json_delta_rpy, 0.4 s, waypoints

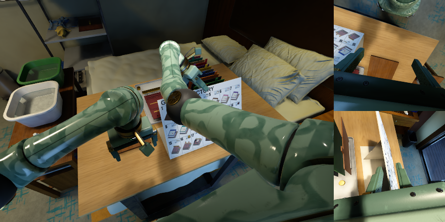R 500 -394 1049, -43 -59 -68, -87 6 49, 31. L 346 -40 1040, 0 0 -100, 0 100 0, 110. Base. Head -25 50. Camera 102 -33 1493, 59 -27 -76, -42 -91 0

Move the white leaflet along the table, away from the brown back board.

{"right": {"position": {"x": -7.3, "y": -12.8, "z": -21.1}, "rotation": {"roll": 0.2, "pitch": -0.8, "yaw": 0.8}, "grip": 0.00}, "left": {"position": {"x": 0.1, "y": -0.1, "z": 0.0}}}
